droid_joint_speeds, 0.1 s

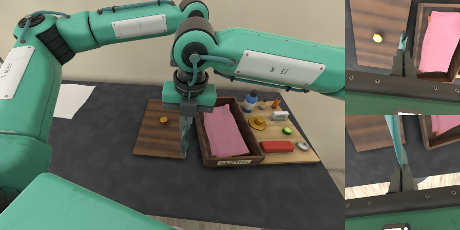R joints 99 6 -79 109 -77 97 -90, 394 89 201, -1 1 -100, 25 -97 -2, 2. L joints 104 35 -90 98 102 -96 78, 582 140 200, 0 0 -100, 24 -97 0, 2. Torso joints 525. Base. Head 20 46. Camera 131 29 517, 65 24 -72, 34 -94 0

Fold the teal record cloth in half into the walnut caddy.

[-0.04, 0.28, 0.01, 0.01, -0.04, 0.09, -0.43, 1.00, -0.04, -0.27, 0.01, -0.37, -0.03, 0.02, 0.05, 1.00, 0.000, 0.000, 0.000, 0.00, 0.00, 0.00]
